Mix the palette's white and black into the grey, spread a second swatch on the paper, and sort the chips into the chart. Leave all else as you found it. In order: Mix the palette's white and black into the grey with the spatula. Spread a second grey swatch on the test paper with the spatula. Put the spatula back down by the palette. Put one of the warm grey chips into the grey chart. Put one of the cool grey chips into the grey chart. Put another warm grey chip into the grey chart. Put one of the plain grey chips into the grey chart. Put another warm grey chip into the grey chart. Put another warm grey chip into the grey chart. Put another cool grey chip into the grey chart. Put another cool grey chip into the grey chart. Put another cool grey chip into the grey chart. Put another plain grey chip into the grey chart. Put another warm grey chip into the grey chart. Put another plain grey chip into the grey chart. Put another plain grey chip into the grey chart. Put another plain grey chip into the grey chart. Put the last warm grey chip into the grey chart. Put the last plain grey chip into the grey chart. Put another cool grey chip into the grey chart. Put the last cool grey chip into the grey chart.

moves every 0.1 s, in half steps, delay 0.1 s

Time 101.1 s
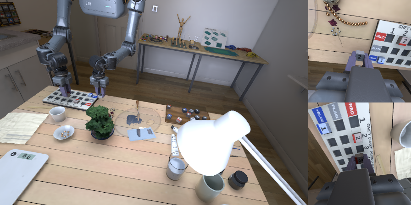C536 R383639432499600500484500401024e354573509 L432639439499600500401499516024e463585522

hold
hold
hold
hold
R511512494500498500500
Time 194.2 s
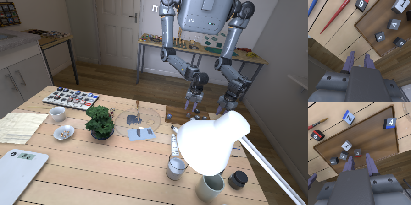C536 R575639427500600499406500534037e535583509 L623639418500600500447500585032e636585501

hold
hold
hold
hold
R504512499
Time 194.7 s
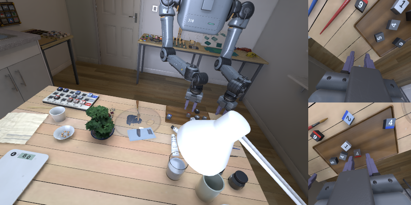C536 R574639427500600499406500534037e535583509 L622639418500600500447500585032e636585501

R510526498
R512536500
R512540500
R506534501
R502526500
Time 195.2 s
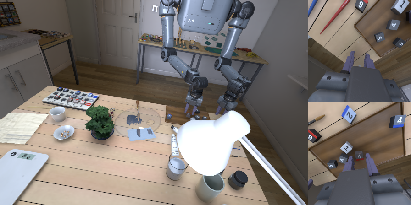C536 R577647427500600499406500534037e537582508 L622639418500600500447500585032e636585501

R500514500
R500504500
hold
R500500500500498500463
hold
R500500500500500500500
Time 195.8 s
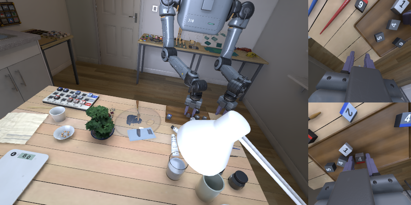C536 R577650427500600499406500533037e537582508 L622639418500600500447500585032e636585501

hold
hold
hold
R500492500 L500500500500504500500
R500478500 L500500500500508500500
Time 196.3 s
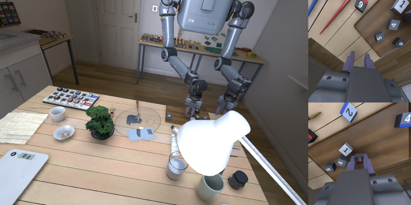C536 R577650427500600499406500533024e537582508 L622639418500600500447500585032e636585501

R496462499 L500500500500512500500
R490452500 L500500500500512500500
R474458503500498500500 L490500500500512500500
R450476506500494500500 L473500497500514500500
R426492509500490500500 L448500496500514500500
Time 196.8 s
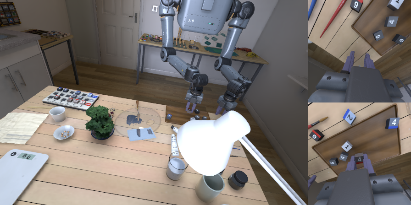C536 R574640427500600499405500533024e535583510 L622639418500600500456500590032e636585500

R412498510500488500500 L424500495500512500500
R406500509500490502500 L407500494500512500500
R406500511500490502500 L399500494500514500500
R410500510500490500500 L399498494500514500500
R414500509500490500500 L403498495500512502500
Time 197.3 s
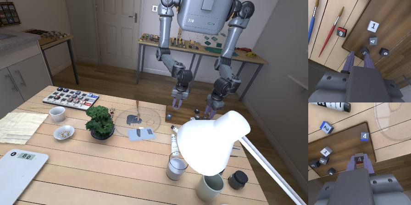C536 R551639430500600499403500523024e527586518 L600639417501600500468500595032e633582494

R430502508500488502500 L422500495500512502500
R452500504500488502500 L444500495500512500500
R476500503500492500500 L471500498500510500500
R492500502 L490500500
hold
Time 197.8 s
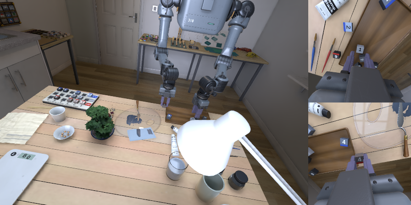C536 R534639431500600499401500513024e524587522 L582639416501600500479500598032e627578487

hold
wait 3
R502500500
hold
hold
hold
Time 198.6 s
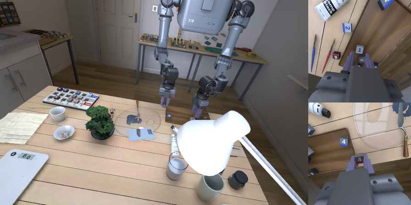C536 R534639432500600499401500513024e524587522 L581639416500600500480500598032e627578487

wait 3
L500512500
L498526498
L498536498
L500540500
L500536502
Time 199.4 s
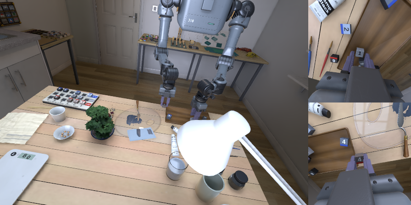C536 R534639431500600499401500513024e524587522 L581646416501600500479500598032e629577485

R500500500 L500526500
hold
L500504500
hold
L500500502
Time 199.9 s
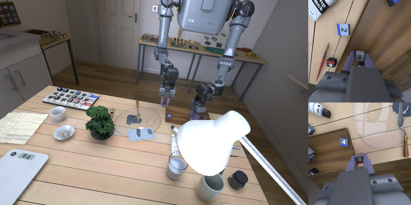C536 R534639431500600499401500513024e524587522 L581650416500600500480500598032e631576483

L500498500500500500468
hold
hold
hold
hold
hold
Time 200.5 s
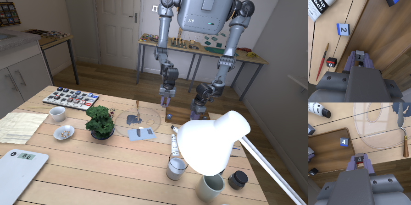C536 R534639431500600499401500513024e524587522 L581650416500600500480500598025e631577483

hold
L500488500
R502500498 L500476500
R503500483 L500462502
R505500466 L503452505500498500500
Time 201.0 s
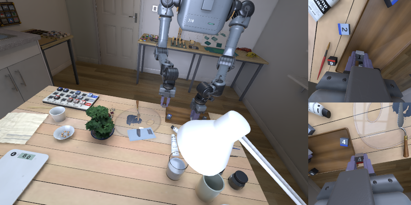C536 R534639431500600499401500513024e524587522 L581647416500600500479500598024e630577484

R507500444 L512462518500484500500
R508500431 L518480529500470500500
R509498443 L517492531500464500500
R507498462500500500500 L511498522500464500500
R502500481 L505500513500478500500
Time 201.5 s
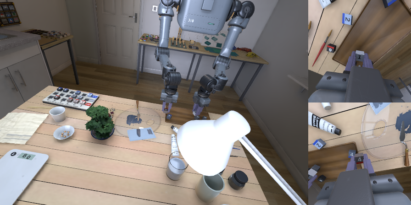C536 R536639416500600499401500513024e525582506 L585639422500600500458500591024e629582496

L503500504
hold
hold
hold
B500497500
B500491500
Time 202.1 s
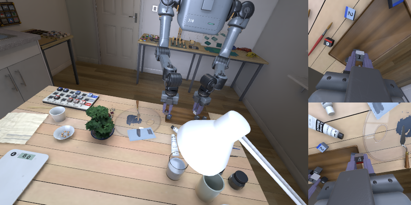C536 R537639415500600499401500513024e525582505 L585639423500600500452500588024e629582497

B500484500
B500477500
B500471500
B500465500
B500459499
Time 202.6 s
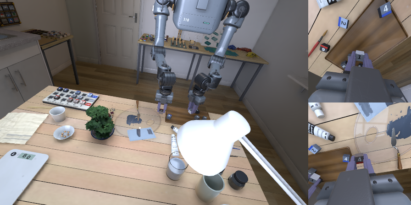C536 R525639416500600499401500513024e511582507 L573639424500600500453500588024e615582498

B500454499
B500450500
B500445500
B500441500
B500438500
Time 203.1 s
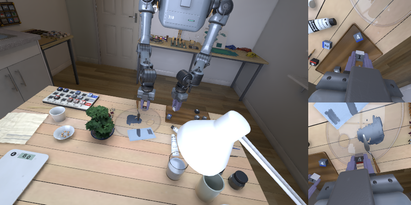C536 R500639419500600499401500513024e489582509 L549639426500600500453500588024e592582501

B500435499
B500432499
B500431500
B500430500
B500429500
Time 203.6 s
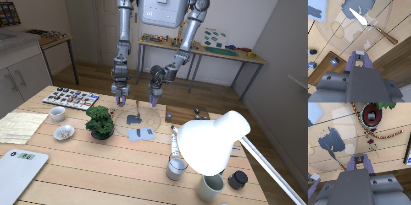C536 R463639423500600499401500513024e452582513 L512639431500600500453500588024e556582505

B500430499
B500431499
B500432500
B500434500
B500436500
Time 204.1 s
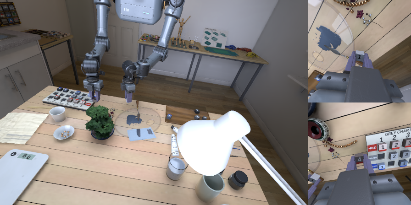C536 R424639427500600499401500514024e413582518 L472639435500600500453500588024e517582509

B500440499
B500443499
B500448500
B500452500
B500458500
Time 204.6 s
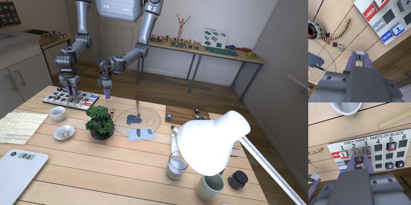C536 R390639431500600499401500514024e380582522 L439639439500600500453500588024e484582512

B500463500
B500469500
B500475500
B500481500
B500487500
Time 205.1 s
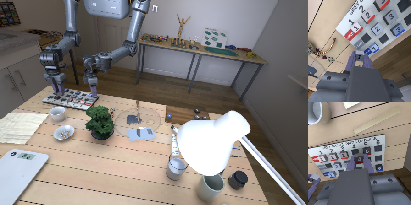C536 R371639433500600499401500514024e361582524 L420639441500600500453500588024e464582515

hold
hold
hold
hold
hold
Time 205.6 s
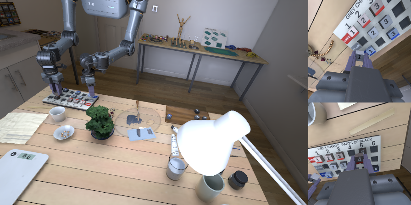C536 R369639434500600499401500514024e358582524 L417639441500600500453500588024e461582515

hold
hold
R514504497
R525510493
R534514489
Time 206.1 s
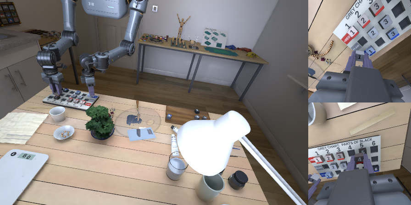C536 R370640433500600499401500514024e358582523 L417639441500600500453500588024e461582515

R534516489
R522520496
R506522499
R500514500
R500504500
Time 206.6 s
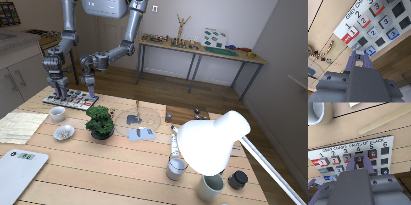C536 R376645432500600499401500514024e360580521 L417639441500600500453500588024e461582515

hold
hold
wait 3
R498500500
hold
hold
